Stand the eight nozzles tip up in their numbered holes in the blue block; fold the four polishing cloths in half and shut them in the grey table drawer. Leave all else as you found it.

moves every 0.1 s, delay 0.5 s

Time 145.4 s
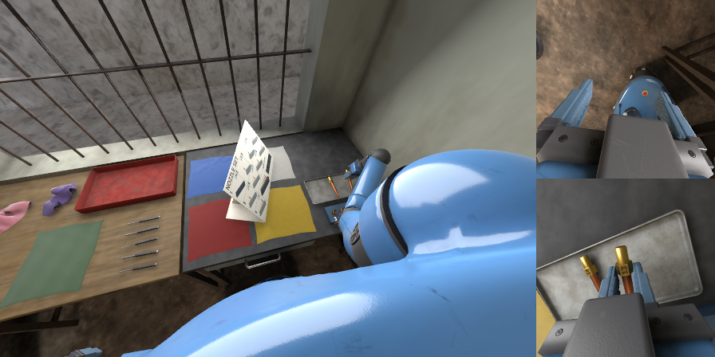C553 R604688393486595529599514501023e568638309 L356696214500600500536500593094e433652224 E475554

R506486493501515511500
R506487493501514511500
R506488493501514512500
R507489493501514512500
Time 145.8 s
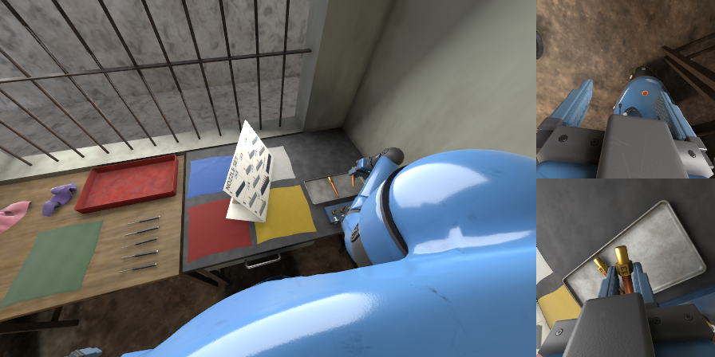C553 R606680391480592534594528482023e570639307 L356696214500600500536500593094e433652224 E475554

R507490492501514511500
R508491492500514512500
R507491492500514512500
R507491492501514512500
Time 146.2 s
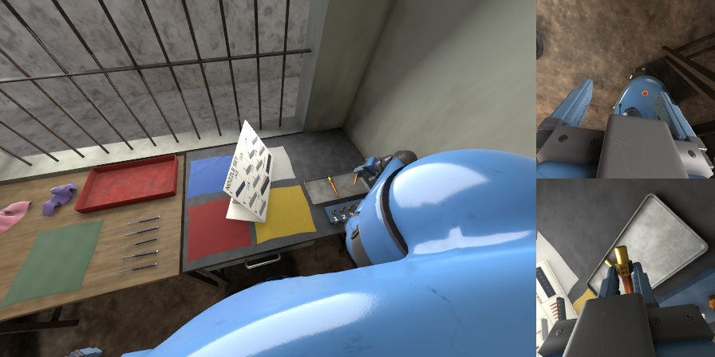C553 R609673387472586542580545460023e573639304 L356696214500600500536500593094e433652224 E475554

R508492492501514512500
R508493493500514513500
R508494492500513513500
R508494492501513513500
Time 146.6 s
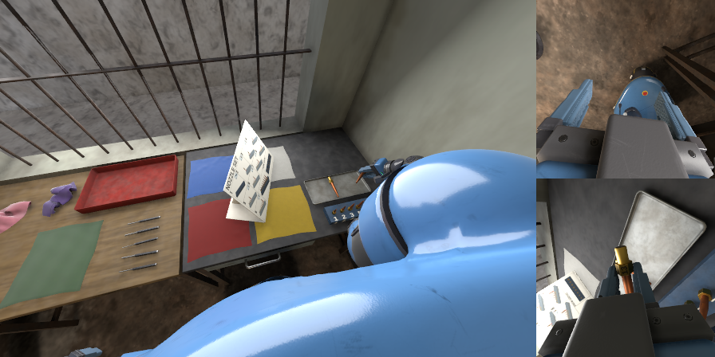C553 R612669384467580550559559445023e575640301 L356696214500600500536500593094e433652224 E475554

R508495492501513513500
R508496492500513513500
R508496492500513513500
R508496492501513513500
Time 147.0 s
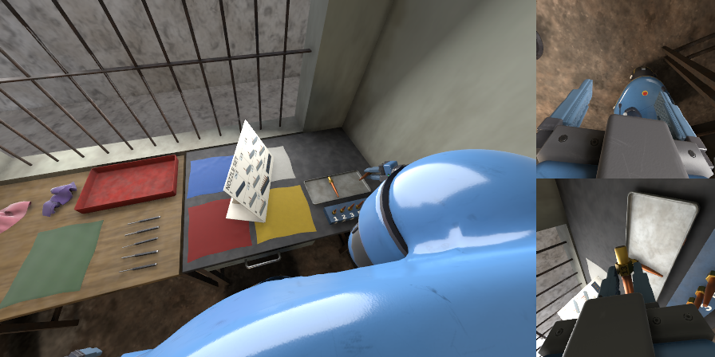C553 R615666381465574557537567436023e576640298 L356696214500600500536500593094e433652224 E475554

R508496492501513513500
R508497491501512514500
R509498491501512514500
R509499492501512514500
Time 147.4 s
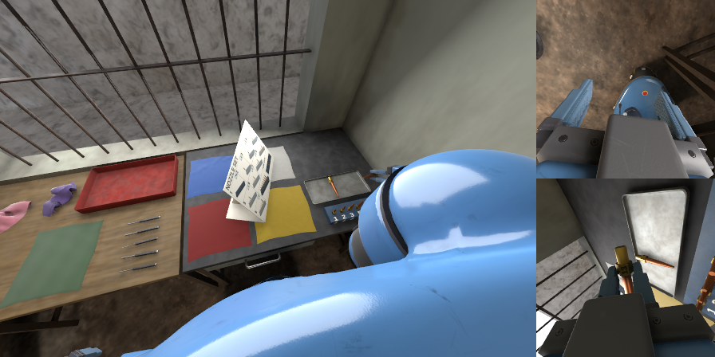C553 R619664377463565566506573432023e576641294 L356696214500600500536500593094e433652224 E475554

R508500492501512514500
R508501492501512514500
R509501492501511514500
R509501492501511514500
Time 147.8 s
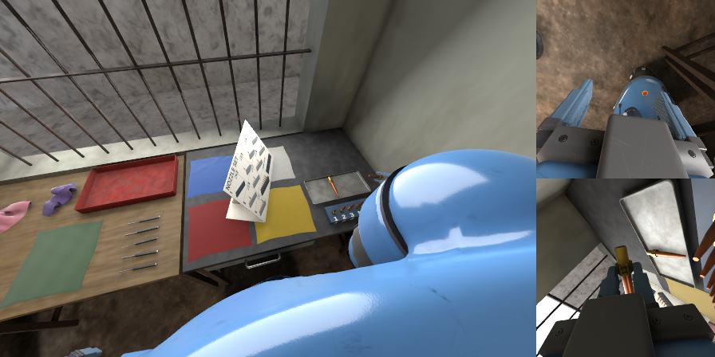C553 R623662373464557574477572434023e576643290 L356696214500600500536500593094e433652224 E475554

R508502492501511515500
R508504492502511515500
R508505492502511515500
R508506492502511515500
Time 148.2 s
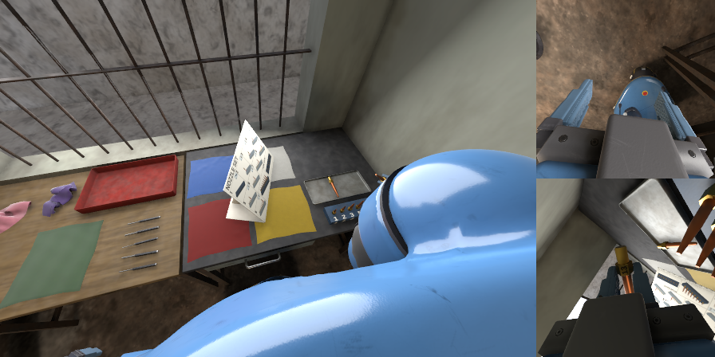C553 R626662370467549580454566441023e575644286 L356696214500600500536500593094e433652224 E475554

R508507492502510515500
R507508493503510515500
R507510493503510515500
R507512493503510515500
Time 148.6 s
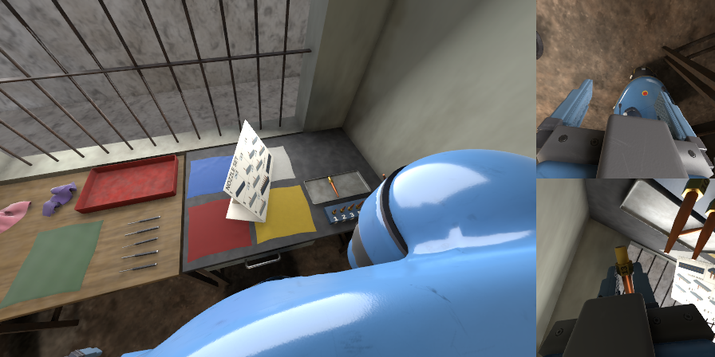C553 R630664366471539588428552453023e574645283 L356696214500600500536500593094e433652224 E475554

R506514494503509516500
R505518495503509516500
R504522496503509515500
R502523497503507512500
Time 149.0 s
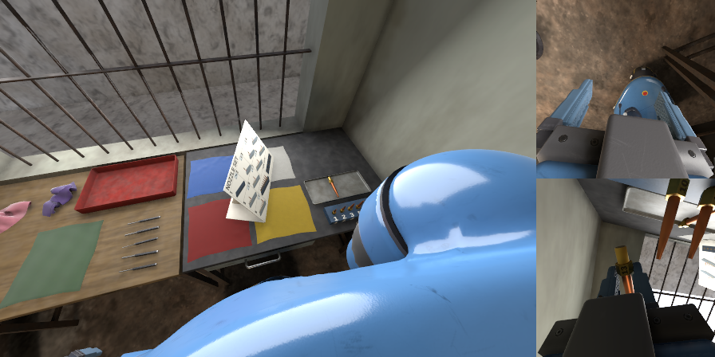C553 R634667363478530593412534468023e572646281 L356696214500600500536500593094e433652224 E475554

R500521498502505508500
R500517500
R499512500500501501500
R499506500
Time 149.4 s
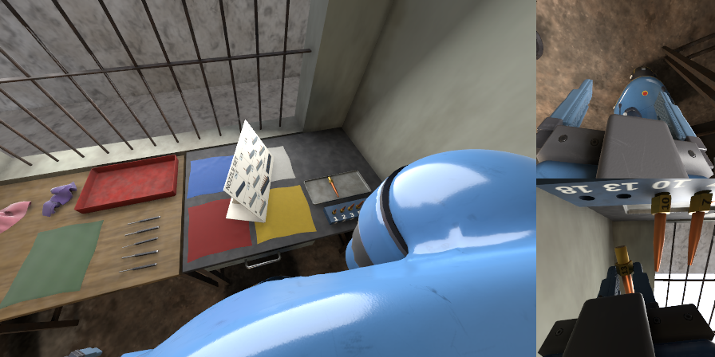C553 R637674360485521597402513483023e570647279 L356696214500600500536500593094e433652224 E475554

hold
hold
hold
hold
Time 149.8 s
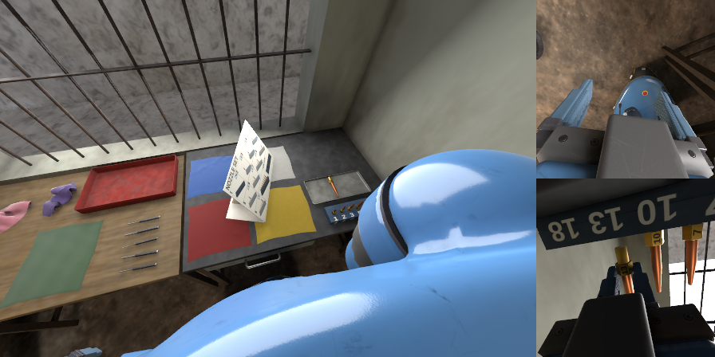C553 R637683360491516598400500491023e571647279 L356696214500600500536500593094e433652224 E475554

hold
R499501500
R499503500
R500504500
R500503500
R500503500
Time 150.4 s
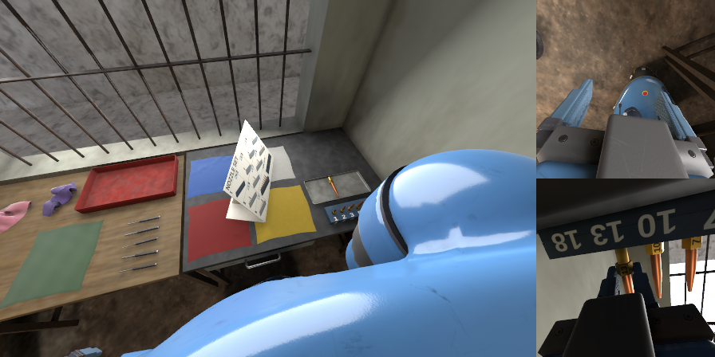C553 R637685360491516598400500491023e571647279 L356696214500600500536500593094e433652224 E475554

R500504500
R500504500
R500503500
R500503500
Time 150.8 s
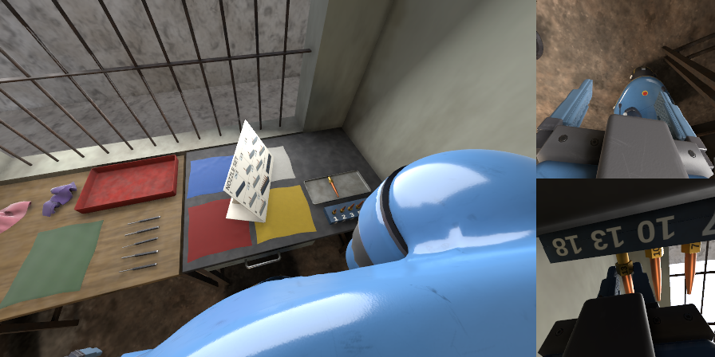C553 R636686360491516598400500491023e571647279 L356696214500600500536500593094e433652224 E475554

R500504499
R500504499
R500504500
R500503500
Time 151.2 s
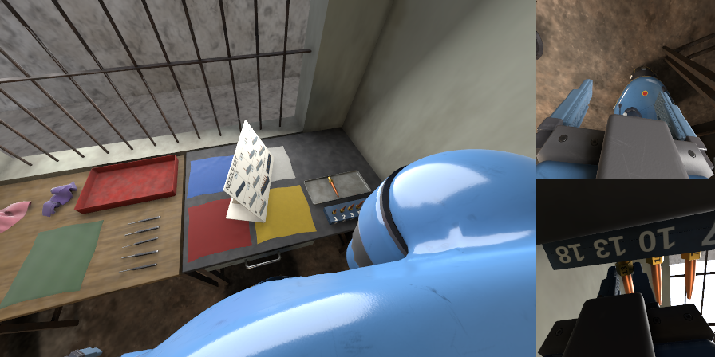C553 R636688360491516598400500491023e572646279 L356696214500600500536500593094e433652224 E475554

R500503500
R500504500
R500506500
R500500500
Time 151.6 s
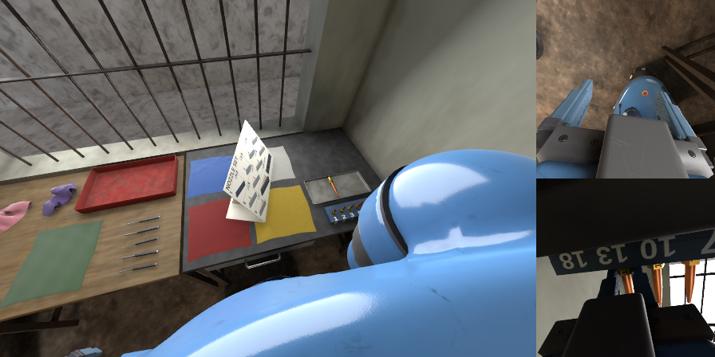C553 R637690360491516598400500491023e573646280 L356696214500600500536500593094e433652224 E475554

hold
hold
hold
hold
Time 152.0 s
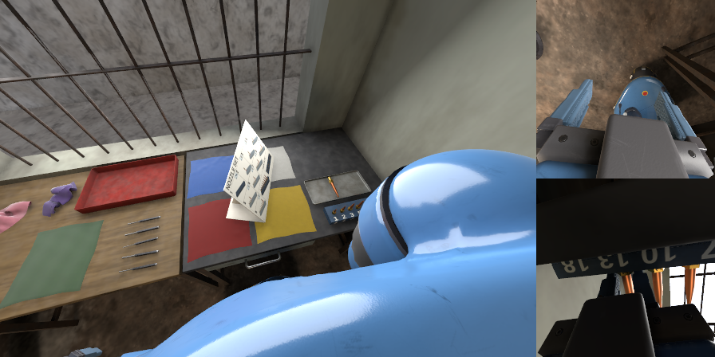C553 R637691360491515598400500491023e575645280 L356696214500600500536500593094e434652225 E475554

hold
R500500500500500500510
R500500500500500500507
hold
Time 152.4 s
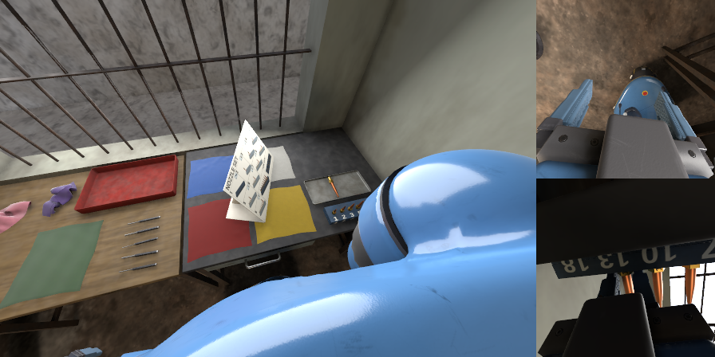C553 R637691360491516598400500491023e574645280 L356696214500600500536500593094e433652224 E475554

hold
hold
hold
hold
hold
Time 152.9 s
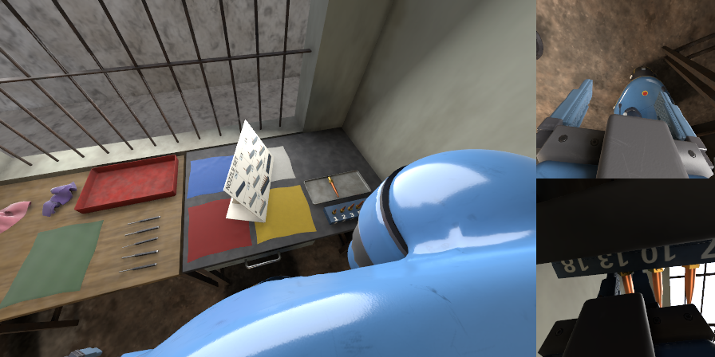C553 R637691360491516598400500491023e574645280 L356696214500600500536500593094e433652224 E475554

R501498497
R501495494500499500500
R501494492
R502491490
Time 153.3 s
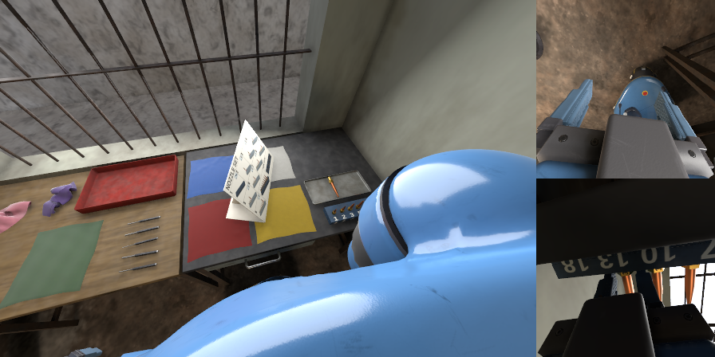C553 R637691360491516598400500491030e574645280 L356696214500600500536500593094e433652224 E475554

R502483490500498497500
R502473491498496493500
R502466491497493490500
R500464492497491487500
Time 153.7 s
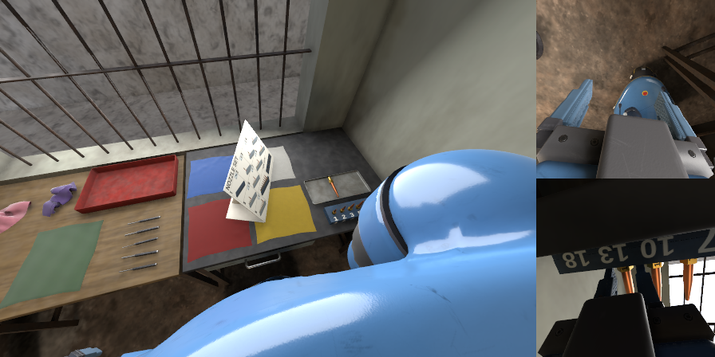C553 R637689358490516598400500490030e574646279 L356696214500600500536500593094e433652224 E475554

R498468494497490486500
R496474496497489486500
R495479499497489486500
R493483501497489485500
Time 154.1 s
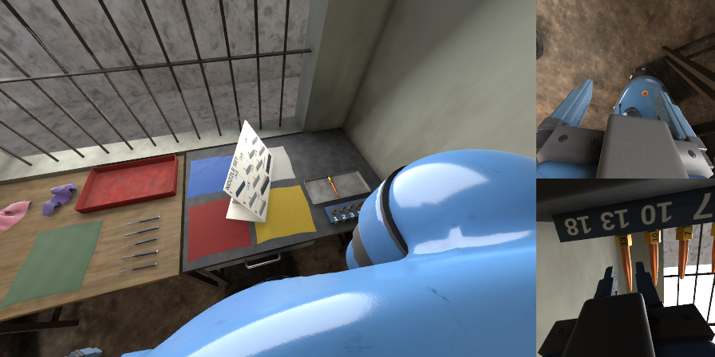C553 R638680354487519597401507486030e571647277 L356696214500600500536500593094e433652224 E475554

R492486502498489485500
R491488503498488486500
R490491504498488486500
R490493504499489486500
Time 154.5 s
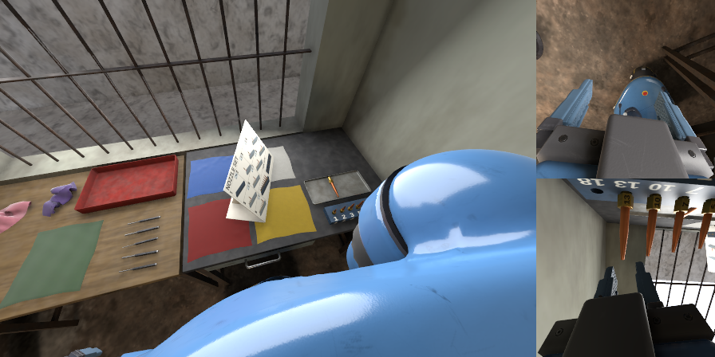C553 R637667351477528593408526470030e572647277 L356696214500600500536500593094e433652224 E475554

R490495505499489486500
R490496505498488486500
R489498506499488487500
R488499507499488487500
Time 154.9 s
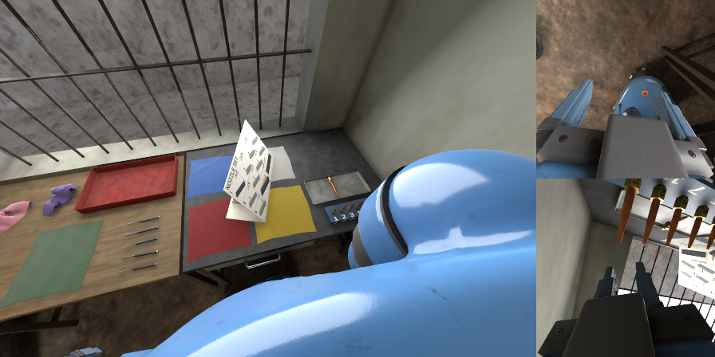C553 R633662352470536588421542456030e574646279 L356696214500600500536500593094e433652224 E475554

R488500507499488487500
R488501507500488487500
R488502507500487487500
R488503508500487486500
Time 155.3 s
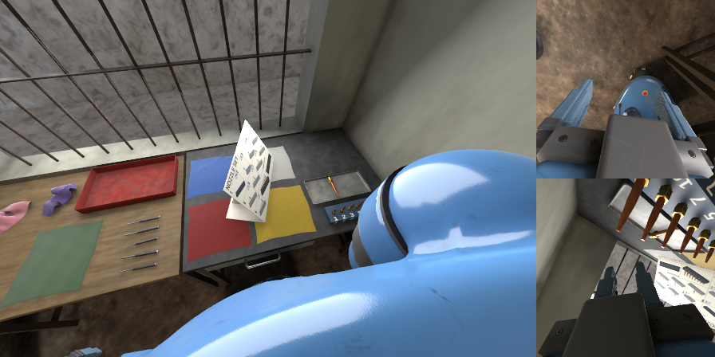C553 R628659355463547580444557441030e575645281 L356696214500600500536500593094e433652224 E475554

R488504509500487487500
R487504509500487488500
R487504509500487487500
R488506509500487487500
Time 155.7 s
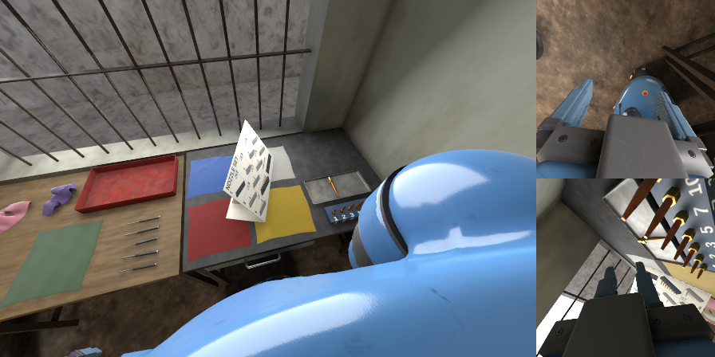C553 R623660358459555573468566432030e575644284 L356696214500600500536500593094e433652224 E475554

R488507509500487488500
R487507509500487488500
R487507509500487488500
R487508510501487488500
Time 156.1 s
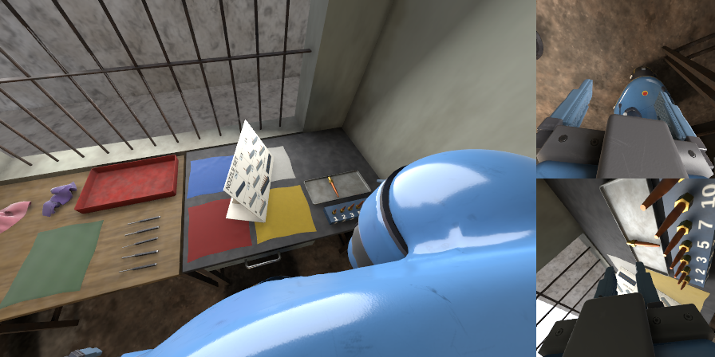C553 R617662362458564564496569428030e574644287 L356696214500600500536500593094e433652224 E475554

R487508510501486488500
R487509510500486488500
R488509510500486488500
R488509510501486488500
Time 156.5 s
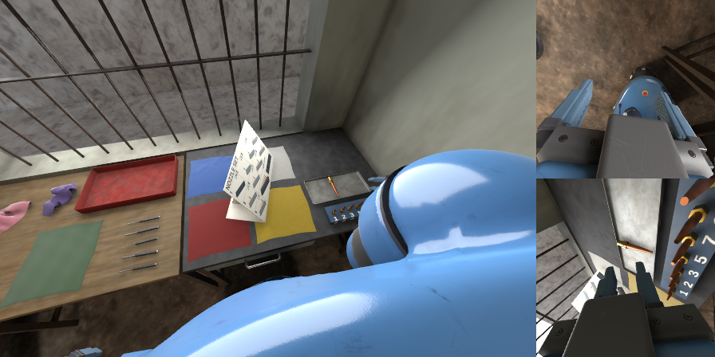C553 R612665366459572555524567430030e573644290 L356696214500600500536500593094e433652224 E475554

R487510511501486489500
R487511511500486489500
R488511511500486489500
R488511511501486489500
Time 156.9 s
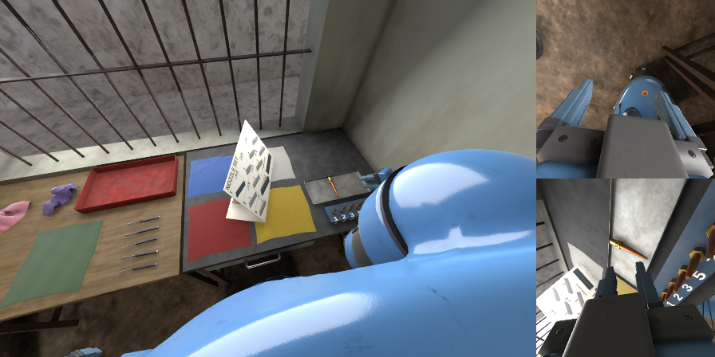C553 R606669371462579547550561439030e570644293 L356696214500600500536500593094e433652224 E475554

R487511511501486489500
R487511511500486489500
R488512511500485489500
R489512511500485489500
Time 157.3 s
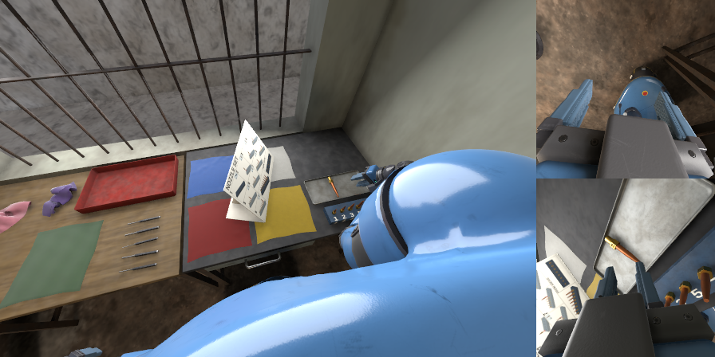C553 R601674375467585540572550452030e567644296 L356696214500600500536500593094e433652224 E475554

R489512510500486489500
R489513511500486489500
R489513511500485490500
R489512510500485490500
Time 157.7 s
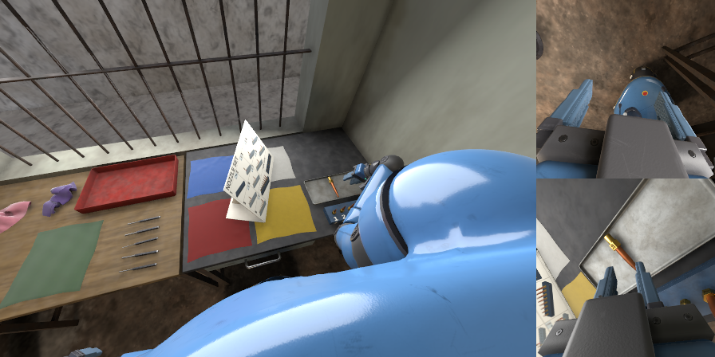C553 R595679381473590533588537471030e564644299 L356696214500600500536500593094e433652224 E475554

R490513509500485489500
R491513509500486490500
R494510507500488492500
R496508505500490493500
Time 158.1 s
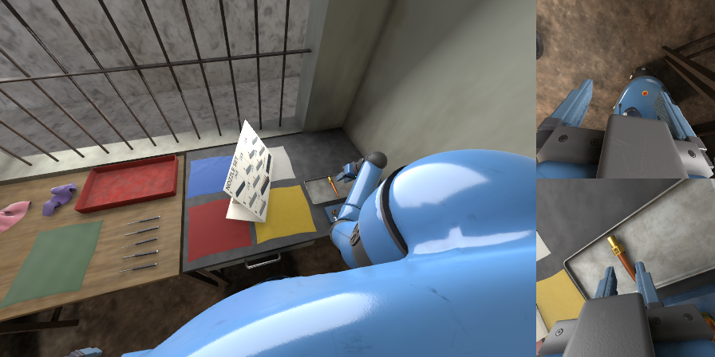C553 R591684385481594529597523489030e561644301 L356696214500600500536500593094e433652224 E475554

R498506503500494495500
R499505501500496497500
hold
hold
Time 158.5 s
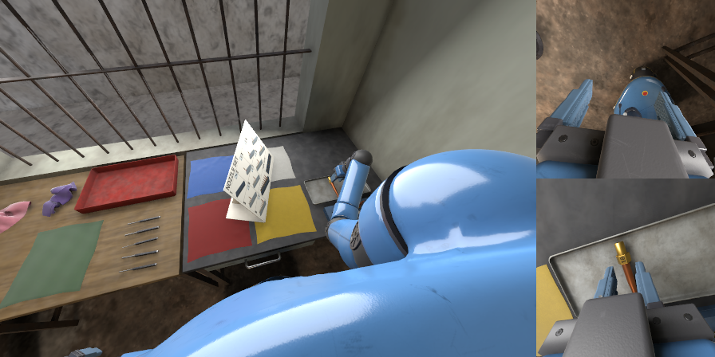C553 R586690390491596525599506514030e558644303 L356696214500600500536500593094e434652224 E475554

hold
R499503499
R499506498
R500508498
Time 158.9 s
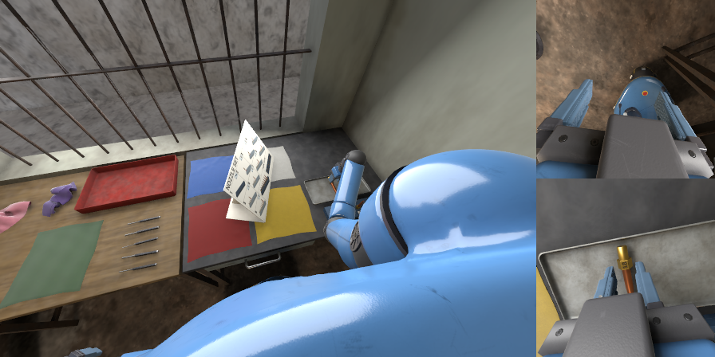C553 R585693391495597524597500523030e556644304 L356696214500600500536500593094e433652224 E475554

R500508499
R500509500
R500509500
R500508500
R500507500
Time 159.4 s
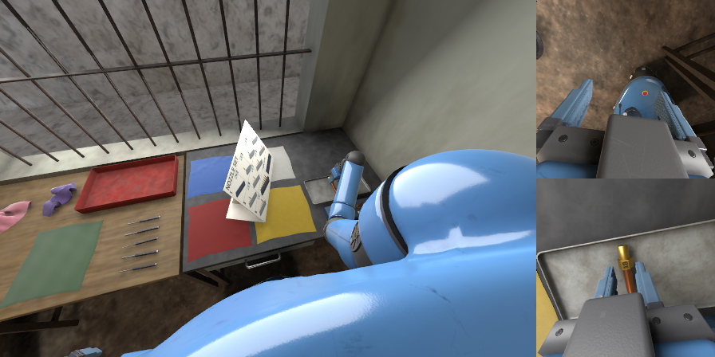C553 R585694391495597524597500523030e556644304 L356696214500600500536500593094e433652224 E475554

R500506500
R500504500
hold
hold
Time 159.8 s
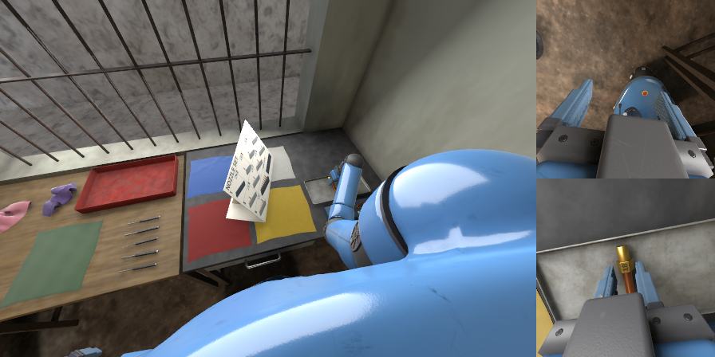C553 R585698390495597524597500523030e556644303 L356696214500600500536500593094e433652224 E475554

R500500500500500500470
hold
hold
hold
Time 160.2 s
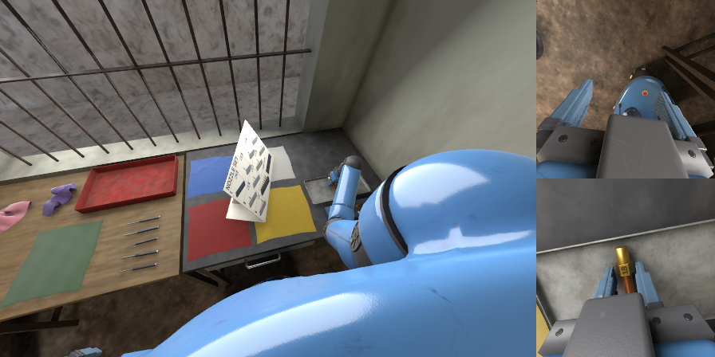C553 R585701390495597524597500523030e556644303 L356696214500600500536500593094e433652224 E475554

hold
hold
R500491500500503503500
R500482500500507505500
R502474499501511507500
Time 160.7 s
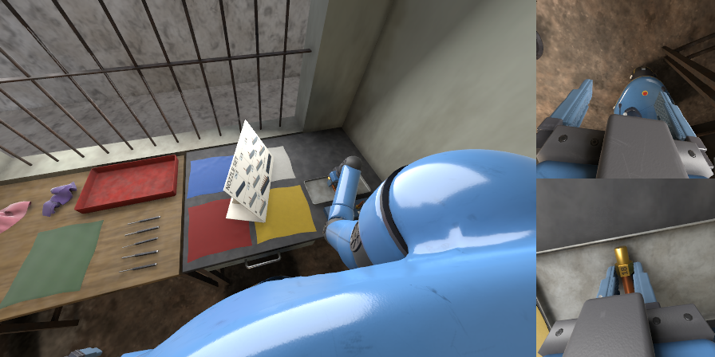C553 R585701390495597524597500523024e556644303 L356696214500600500536500593094e433652224 E475554

R504470497502514510500
R506471496502515511500
R508474495501515511500
R510477495501515511500
R511478495501515511500
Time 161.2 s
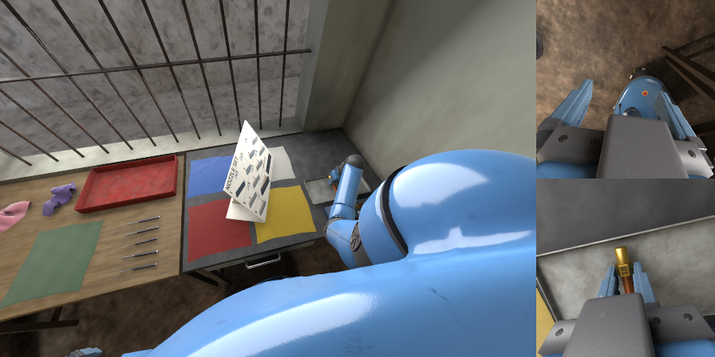C553 R585699390493597524598502520024e556644303 L356696214500600500536500593094e433652224 E475554

R511480494501515511500
R512481493500515511500
R513483493500515511500
R513484493501515511500
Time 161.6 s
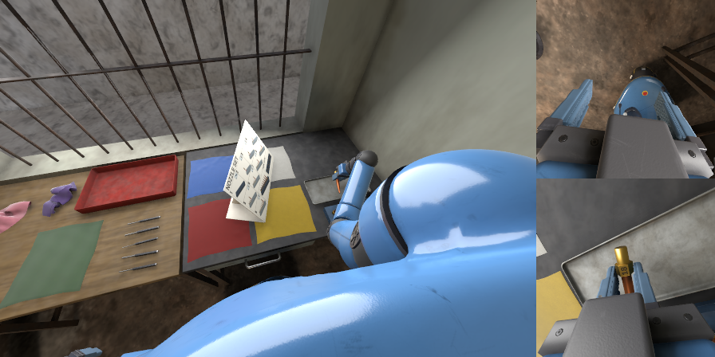C553 R587685389483594529598519496024e559644302 L356696214500600500536500593094e433652224 E475554

R513485493501515511500
R514485492500514511500
R514486493500514511500
R514487493501515512500
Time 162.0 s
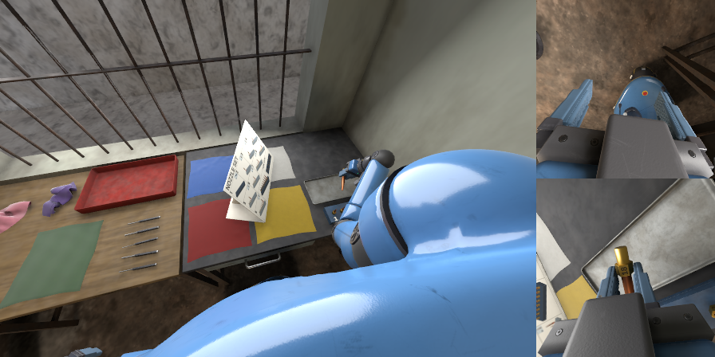C553 R592678386476591535592533477024e563644301 L356696214500600500536500593094e433652224 E475554

R514488493501515512500
R515488492500514511500
R515489492500514511500
R515490493501514512500
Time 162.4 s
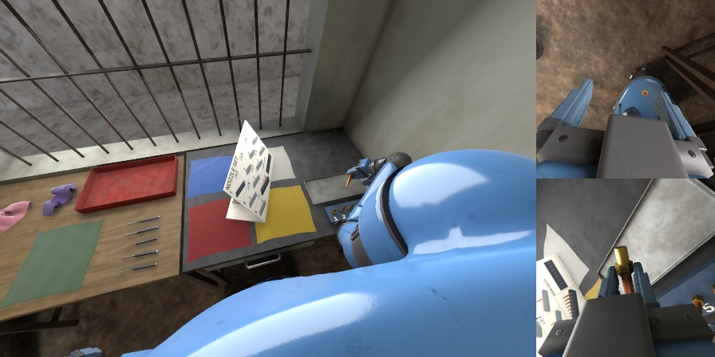C553 R598670383469585543575549456024e567643300 L356696214500600500536500593094e433652224 E475554

R515491493501514513500
R515491493500514512500
R515492493500514512500
R515492493501514513500
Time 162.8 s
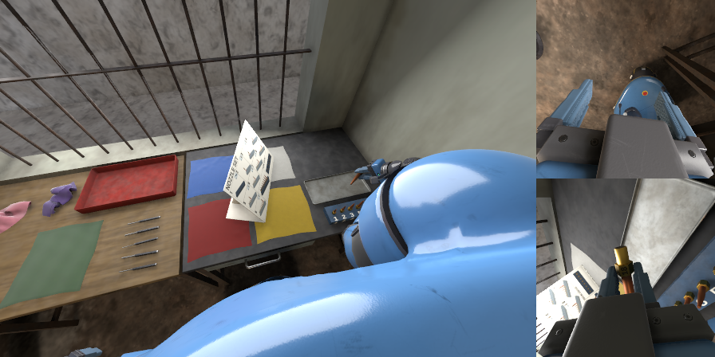C553 R605665380465579551553561441024e570643297 L356696214500600500536500593094e433652224 E475554

R515493492501513513500
R515494492500513513500
R515495493501513513500
R516496493501513513500
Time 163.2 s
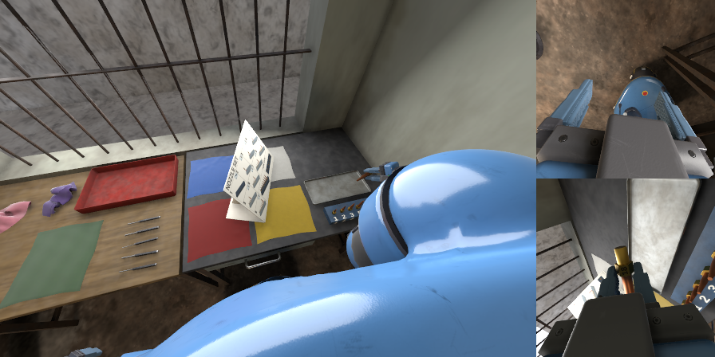C553 R611661376463572559527569433024e573643294 L356696214500600500536500593094e433652224 E475554

R515497493501513513500
R515496493501513513500
R515498493501513514500
R515499493501512514500
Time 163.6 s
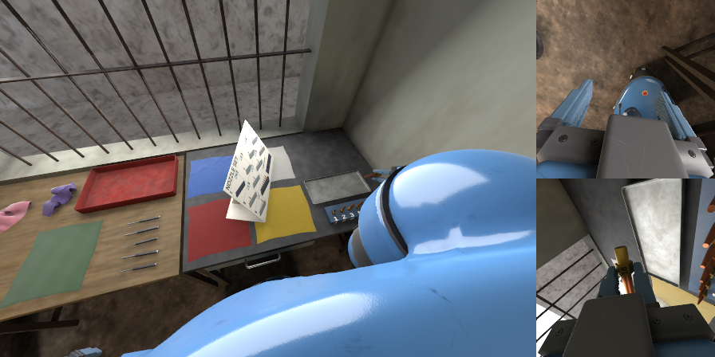C553 R618658373463563568498572431024e575643292 L356696214500600500536500593094e433652224 E475554

R515500494501512513500
R515500494501512514500
R514501494502512514500
R514503494502512514500
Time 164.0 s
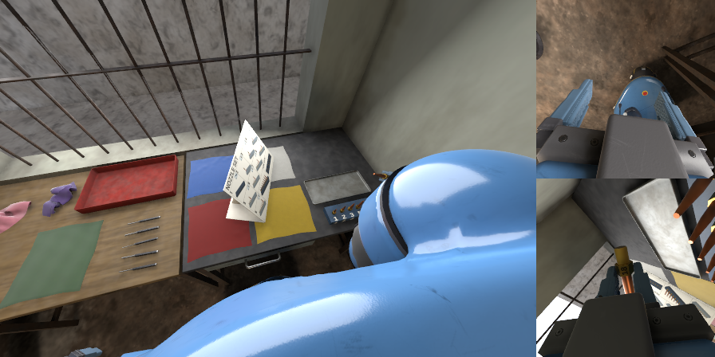C553 R625656370465555576470570435024e577643288 L356696214500600500536500593094e433652224 E475554

R513505494502512514500
R514506494503512514500
R513507494503511514500
R512509495503511515500
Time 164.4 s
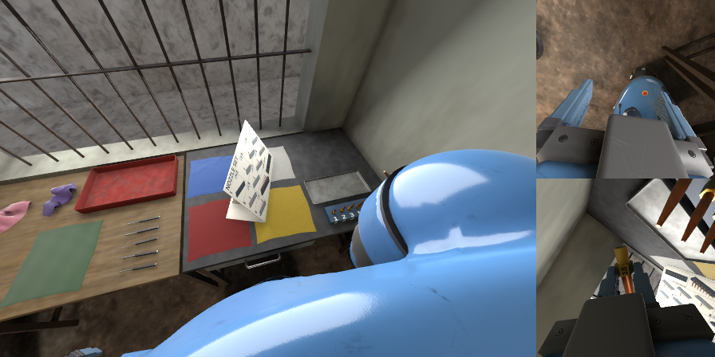C553 R631657367469546583444562445024e578643286 L356696214500600500536500593094e433652224 E475554

R512512496503511515500
R512514496503511515500
R511516496503511515500
R509520497504511515500
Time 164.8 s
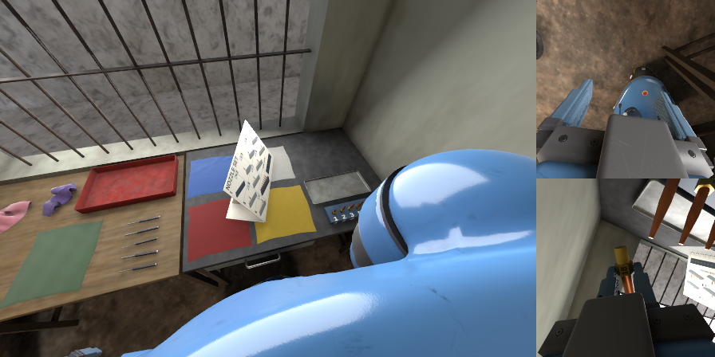C553 R638659365476537590423549459024e578643283 L356696214500600500536500593094e433652224 E475554

R508525498504510514500
R506529499504509514500
R504529500504508512500
R502526501503507509500
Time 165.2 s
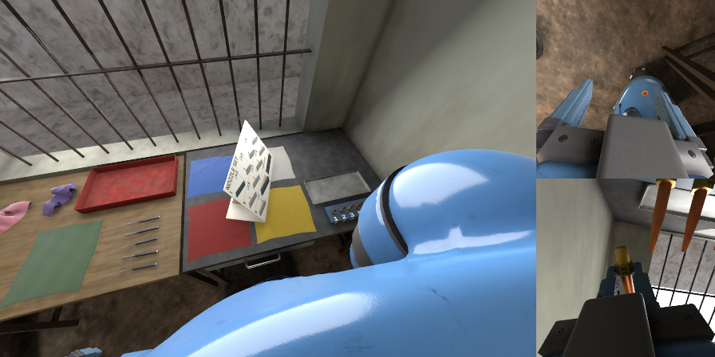C553 R643664363484528595408530475024e577644281 L356696214500600500536500593094e433652224 E475554

R500519502501504505500
R499512501501501502500
R499506500
R499501500500500500500
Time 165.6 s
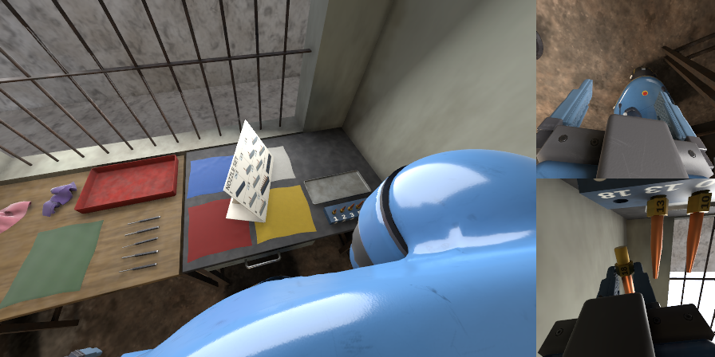C553 R647675362493519598401509491024e577644281 L356696214500600500536500593094e433652224 E475554

hold
hold
hold
R499500500
